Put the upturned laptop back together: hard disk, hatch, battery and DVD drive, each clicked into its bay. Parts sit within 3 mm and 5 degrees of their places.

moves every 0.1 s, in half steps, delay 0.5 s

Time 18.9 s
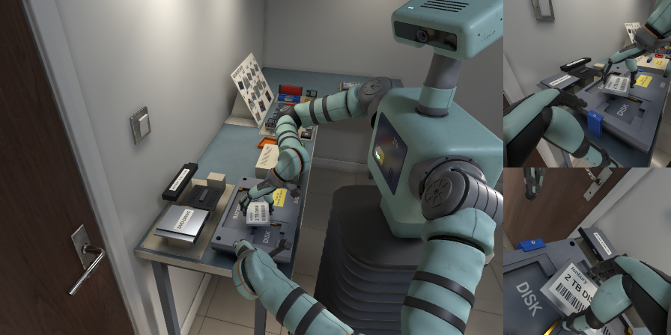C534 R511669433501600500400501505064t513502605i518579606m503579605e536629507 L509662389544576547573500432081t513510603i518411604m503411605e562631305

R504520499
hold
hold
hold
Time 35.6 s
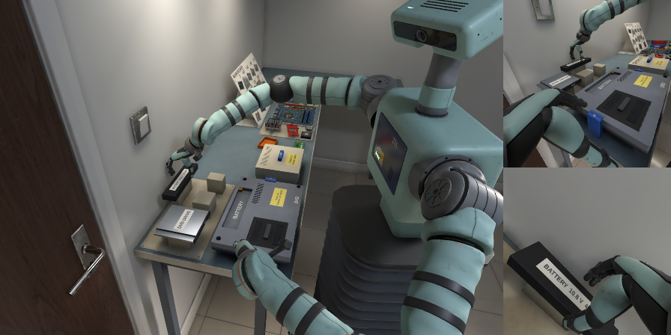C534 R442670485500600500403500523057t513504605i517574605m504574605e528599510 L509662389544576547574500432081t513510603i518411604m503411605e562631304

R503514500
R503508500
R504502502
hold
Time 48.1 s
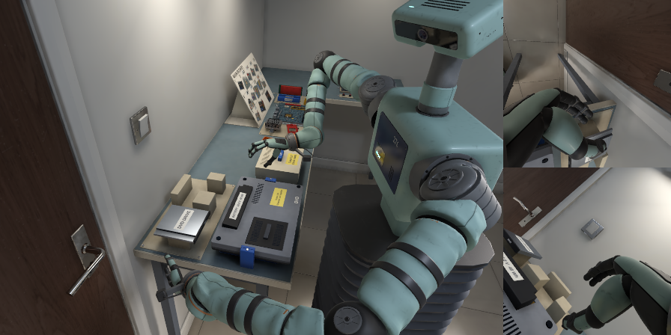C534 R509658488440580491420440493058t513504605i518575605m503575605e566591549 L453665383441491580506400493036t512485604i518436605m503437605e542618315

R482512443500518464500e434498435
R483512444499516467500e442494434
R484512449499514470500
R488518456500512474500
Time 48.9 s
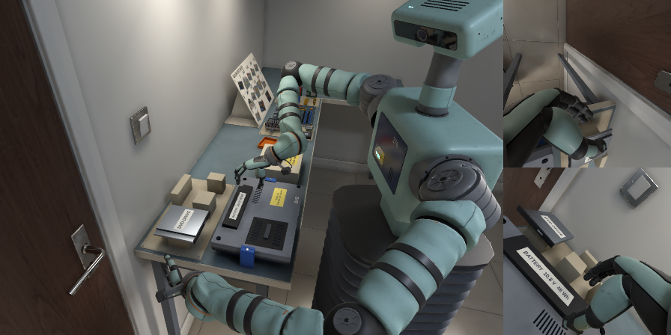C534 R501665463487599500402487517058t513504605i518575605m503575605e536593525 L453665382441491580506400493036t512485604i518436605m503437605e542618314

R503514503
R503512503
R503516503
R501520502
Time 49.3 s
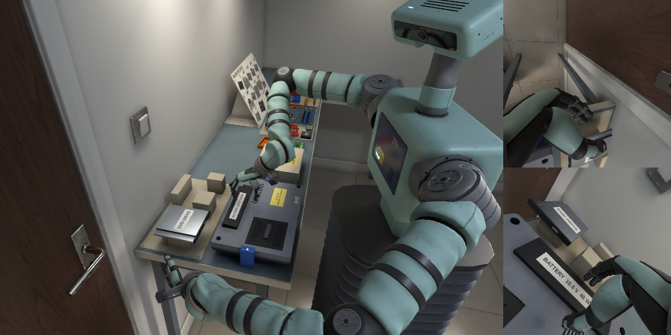C534 R499671456500600500403500523058t513504605i518575605m503575605e532596518 L453665382441491580506400493036t512485604i518436605m503437605e542618314

R501522502
R503512503m501501502
R504492502
R507486497m501499502
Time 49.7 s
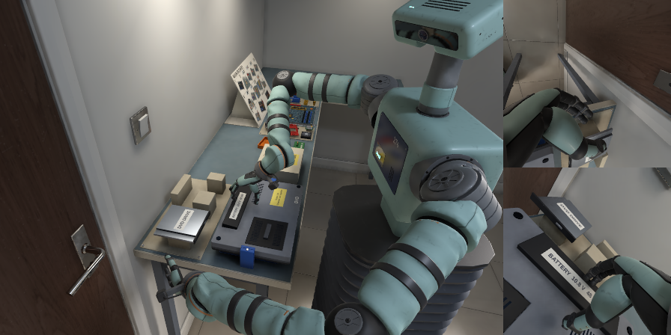C534 R499673456498600500403498523058t513504605i518575605m503574604e532598518 L453664382441491580506400493036t512485604i518436605m503437605e542618315

R512482490
R516488487m500499499
R514496489
R508498494
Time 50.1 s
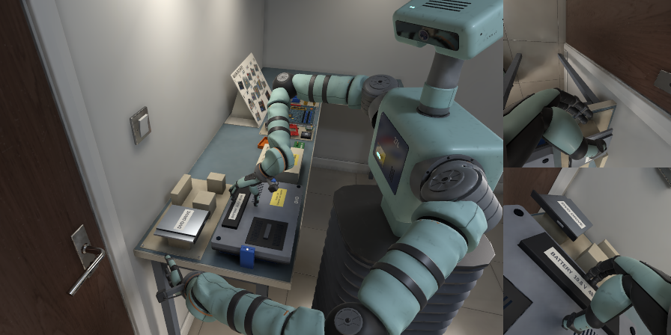C534 R499675456498600500403498523059t513504605i518575605m503576605e532599518 L453665382441491580506400493036t512485604i518436605m503437605e542618315

hold
hold
hold
R507502499500502500500
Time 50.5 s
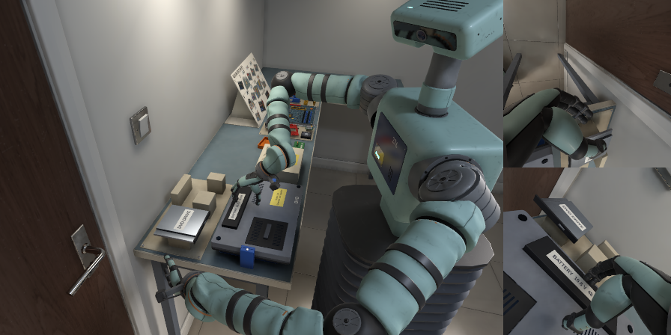C534 R501673454499600500403499523058t513504605i518575605m504575606e531598516 L453665382441491580506400493036t512485604i518436605m503437605e542618314

R509506498
R506510498
R503512500
R501512502
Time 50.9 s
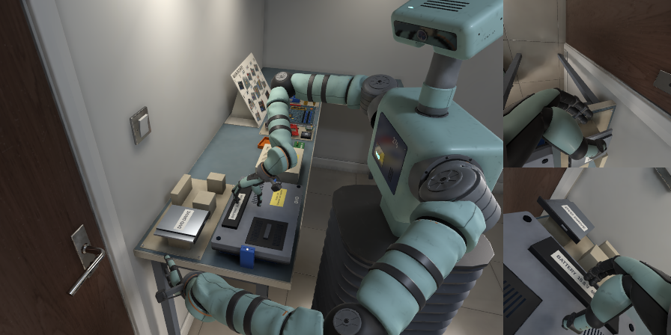C534 R501673453500600500403500523058t513504605i518575605m504574605e531598516 L453665382441491580506400493036t512485604i518436605m503437605e542618314

R503516500
R501518502m500501501
R501522502
R501524502
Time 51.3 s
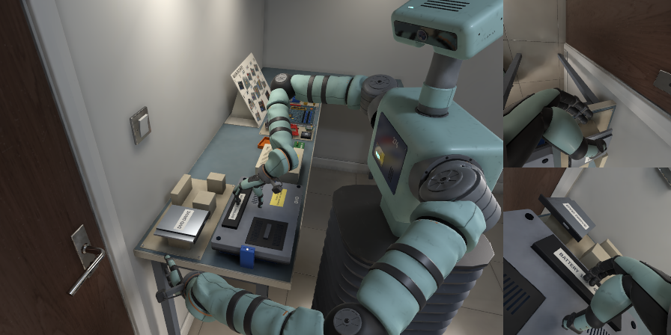C534 R502675453499600500403499524058t513504605i518575605m504574605e530600515 L453665382441491580506400493036t512485604i518436605m503437605e542618314

Rm500501502
Ri501500501
hold
R501518504m501502503
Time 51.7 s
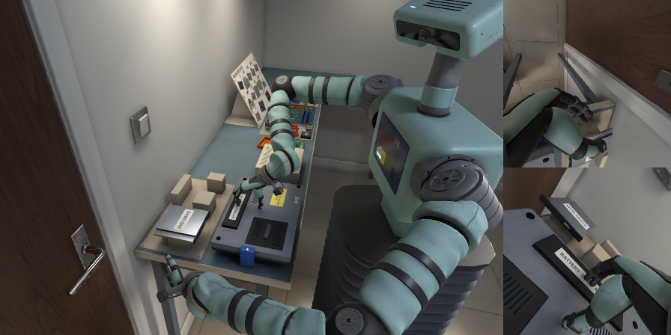C534 R502675453497600500403497524058t513504605i517575605m503574604e530601515 L454664382441491580506400493036t512485604i518436605m503437605e542618315

R501500504i502501501e498486501
R502478506499498493500m501503502
R506458521500494503500
R514448537500490516500i499500499m500500499 L504494502500500500500
R520460551499488524500
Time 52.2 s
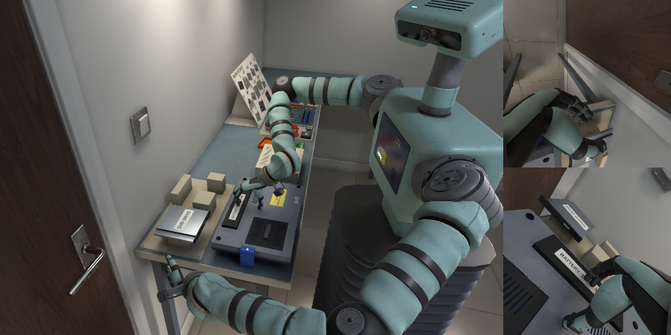C534 R502675453496600501403496524058t513504605i517574605m503574604e530601515 L454664382441491580506400493036t512485604i518436605m503437605e542618315

R521474558500486528500m499499499
R519480559501484530500
R516484559501484530500e553494560 L501498502
R516484559499486531500e558492556
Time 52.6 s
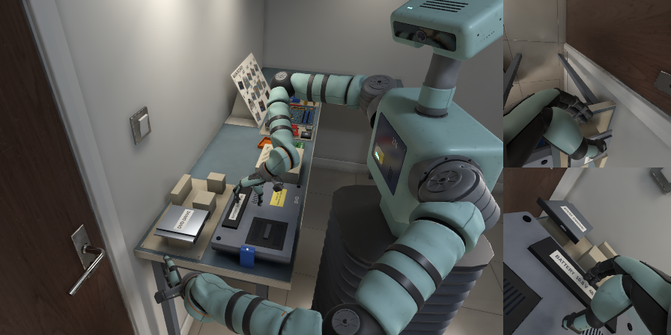C534 R502670455494600500402494521059t513504605i519575606m504576607e533595520 L452665382441491580506400493036t512485604i518436605m503437605e542618314

R516482559499486531500e564492554
R518482557501486530500e565486553
R518484557501484530500e569490544
R517484556501484530500e568486540
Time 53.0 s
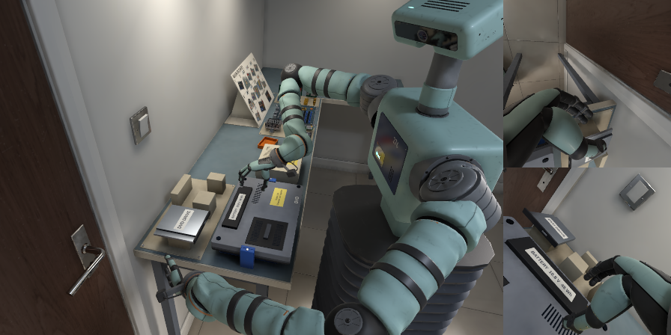C534 R506664468473596499404473510059t513504605i518575605m503575606e544594534 L453664382441491580506400493036t512485604i518436605m503437605e542618314

R515484554501486530500e561486531
R512486547500488526500e549486522
R511488540499490521500
R509488531499492518500
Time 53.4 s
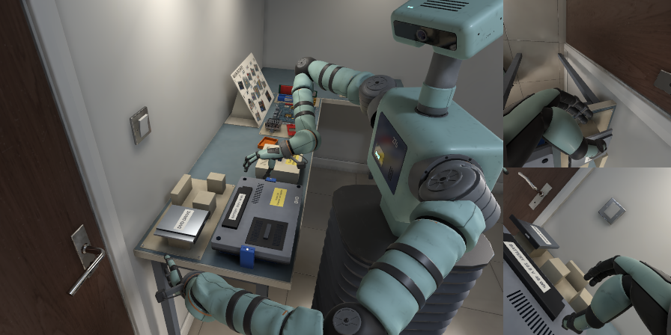C534 R508660480452587495412452499059t513504605i518575605m503575606e559592546 L453665382441491580506400493036t512485604i518436605m503437605e542618314

R508490522501492514500
R504494512
hold
hold
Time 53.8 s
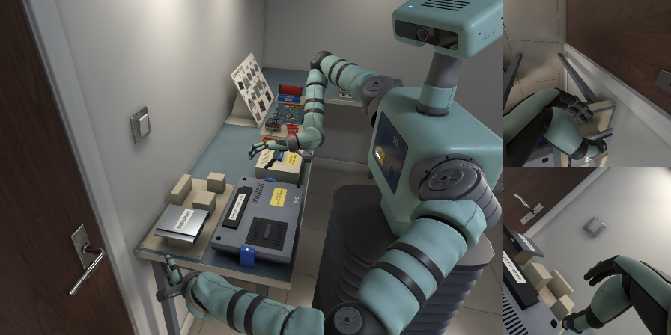C534 R511657492436576490424435490059t513504605i518575605m503575606e571588551 L453665383441491580506400493036t512485604i518436605m503437605e542618315

hold
hold
hold
hold
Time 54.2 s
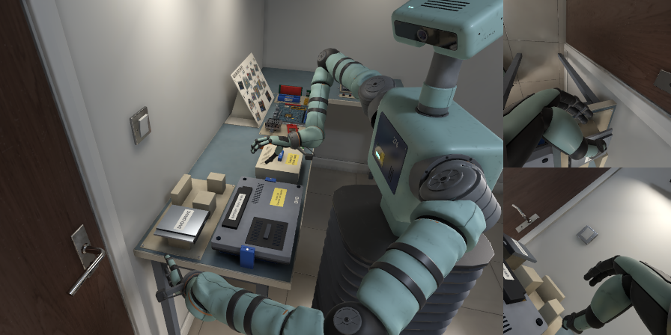C534 R512656496431571487430429487059t513504605i518575605m503575606e575587553 L453665382441491580506400493036t512485604i518436605m503437605e542618314

R503498497
hold
R502496499
hold
B499501499
B495506490
B487515474
B478524458
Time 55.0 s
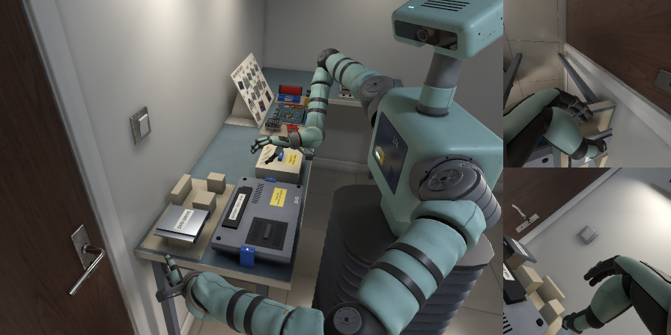C534 R512656496431571487430429487059t513504605i518575605m503575606e574588553 L453665382441491580506400493036t512485604i518436605m503437605e542618314

B472532446
B469536439
B468537438
B471534443
B477527454
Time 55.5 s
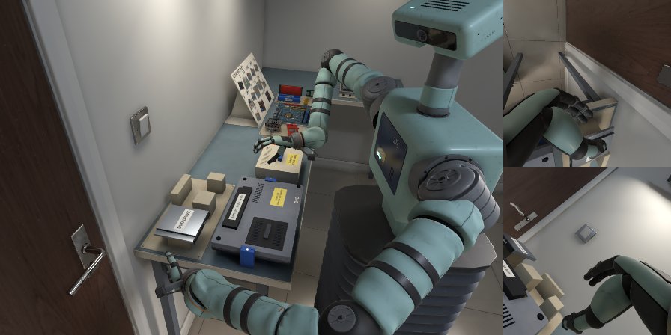C534 R518657497430571491429430491059t513504605i518575605m503575606e590588548 L454665388445492583505400493036t512485604i518436605m503437605e540618313

B485517470
B494507488
hold
hold
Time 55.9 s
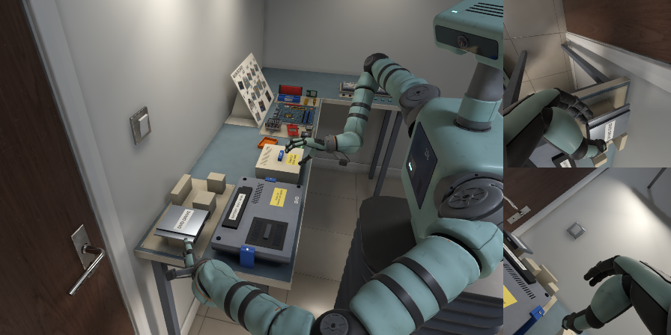C534 R549655493429571504429429504059t513504605i518575605m503575606e625588533 L465664397462491592504400492036t512485604i518436605m503437605e533618311

hold
hold
hold
hold
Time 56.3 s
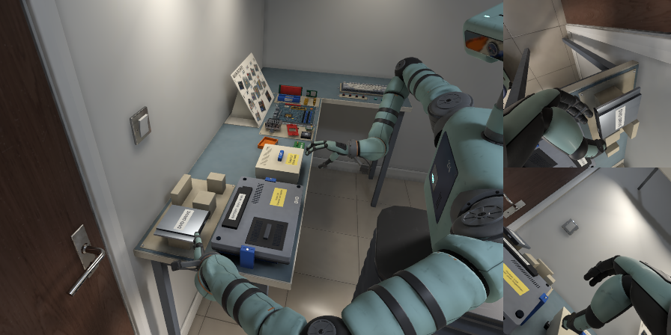C534 R559655491430571509430429509059t513504605i518575605m503575606e635588527 L468664401468491594503400491036t512485604i518436605m503437605e531618311

hold
hold
hold
R520510496 L499516511
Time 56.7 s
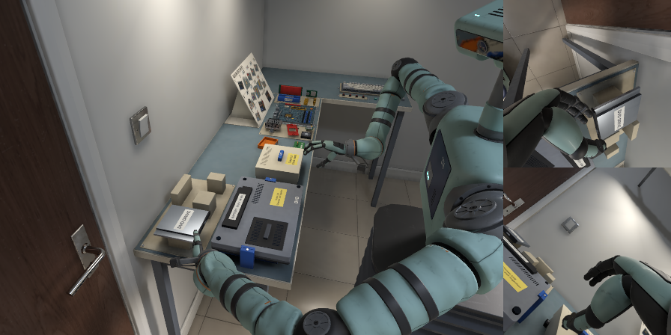C534 R558656492430571509430429509059t513504605i518575605m503575606e635588527 L467665403468491594503400492036t512485604i518436605m503437605e531618310

R539522491 L495536519
R546528494 L493546523
R546530494e517528499 L494546525
R539524494 L495538522
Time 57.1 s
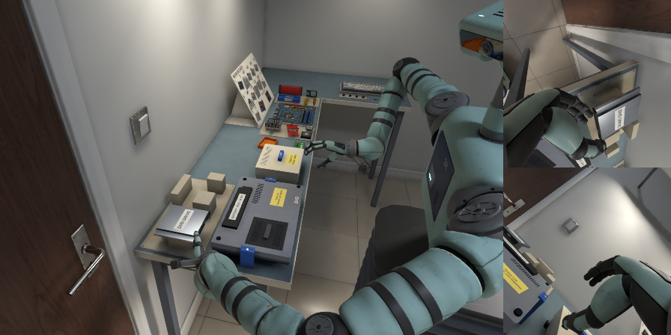C534 R558656492430571509430430509059t513504605i518575605m503575606e635588527 L467665402468491594503400492036t512485604i518436605m503437605e531618311

R527516496 L495528517
R516508497 L499514508
hold
hold
